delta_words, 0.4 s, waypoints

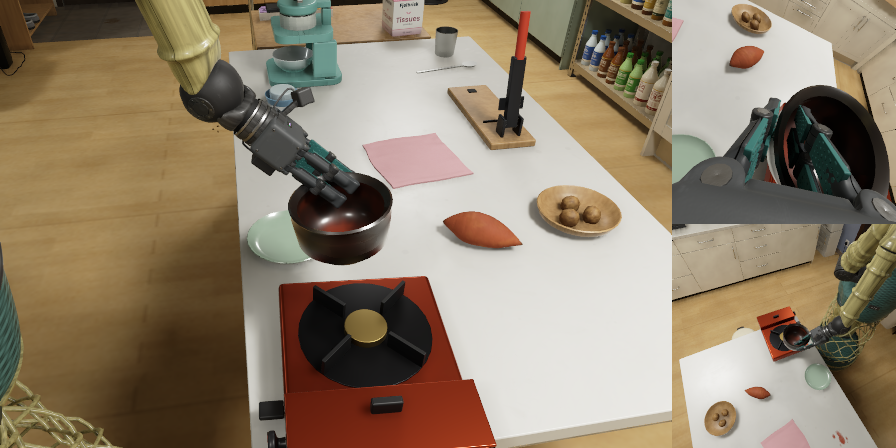R 4 482 715, 76 65 -4, 8 -16 -98, 21. Camera 707, 0 62 79, 100 0 0

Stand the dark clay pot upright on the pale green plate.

R left 71 down 15 away 105 ccw 23 tipleft 1 close 21
